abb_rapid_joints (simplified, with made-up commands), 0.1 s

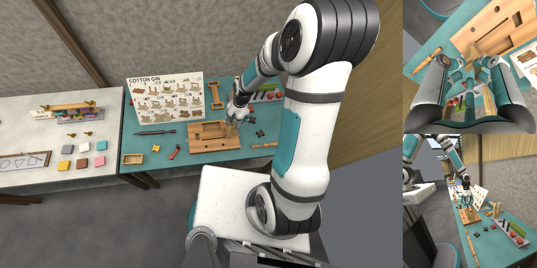R joints -14 32 123 -2 27 1, 473 102 1020, -2 -2 -100, 97 26 -2, 34, tips 0 -25 147, 24 -8 146, 15 20 147, -15 20 146, -24 -7 146. Torso joints 873. Base. Camera 4 198 1797, 43 7 -90, 16 -99 0
MoveAbsJ [-14.1,31.7,122.6,-1.7,27.0,0.5], v10, fine, tool0;
g_MoveTo 34.4;
Set_thumb [0.0,-25.1,146.7];
Set_index [23.5,-7.5,146.3];
Set_middle [15.0,20.4,146.7];
Set_ring [-14.5,20.5,146.4];
Set_little [-24.1,-7.4,146.2];
Set_torso [872.6];
Set_base [0.0,0.0,0.0];

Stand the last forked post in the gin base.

MoveAbsJ [-13.4,29.2,119.4,-1.4,32.8,-0.4], v300, fine, tool0;
Set_index [23.4,-7.8,146.3];
Set_middle [15.1,20.3,146.8];
Set_ring [-14.7,20.5,146.4];
Set_little [-24.2,-7.6,146.2];
